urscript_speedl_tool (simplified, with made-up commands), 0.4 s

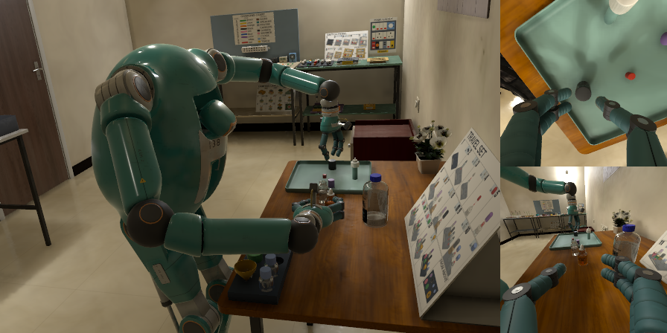R 142 477 1006, 32 15 93, 94 0 -33, 51, tips 0 -35 145, 12 34 147, -12 33 147. L 257 524 1525, 1 100 0, -72 1 -69, 34, tips 0 26 145, 12 -25 147, -12 -25 147. Base. Camera 587, -3 34 94, 100 8 0

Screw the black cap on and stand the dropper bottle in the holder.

right: speedl(in_tool([0.000, 0.000, 0.000, 0.00, 0.00, 0.00]), a=5)
right: rq_move(151)
right: set_thumb([0.000, 0.000, 0.000])
right: set_index([0.000, 0.000, 0.000])
right: set_middle([0.000, 0.000, 0.000])
left: speedl(in_tool([0.002, 0.002, 0.015, 0.00, 0.00, 0.00]), a=5)
left: rq_move(186)
left: set_thumb([0.000, 0.000, 0.000])
left: set_index([0.000, 0.000, 0.000])
left: set_middle([0.000, 0.000, 0.000])
set_base([0.000, 0.000, 0.000])
